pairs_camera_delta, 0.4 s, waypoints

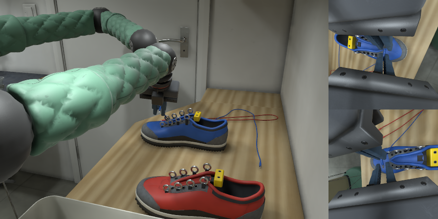R -16 4 909, -2 64 76, 99 13 -8, 14. L -12 -15 938, 27 96 7, -90 23 37, 4. Base. Camera 467, -1 -92 -38

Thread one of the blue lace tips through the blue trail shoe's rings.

R: position x=-6 y=+11 z=-20 rotation rx=-0.1 ry=+2.8 rz=-1.8 grip=+22 | L: position x=+1 y=+4 z=+3 rotation rx=+2.4 ry=-0.1 rz=-1.1 grip=-4 | base forward=+0 left=+0 turn_left=+0.0
